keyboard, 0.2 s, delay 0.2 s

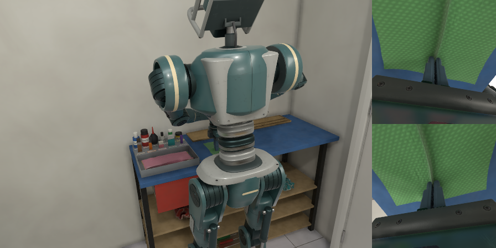R 290 671 1327, 0 100 -1, -31 1 95, 2. L 129 671 1276, 1 100 1, 31 0 -95, 2. Base. Camera 685, -2 37 93, 100 6 0

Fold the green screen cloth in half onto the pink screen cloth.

R> r9 s1 x2 L> r10 x2
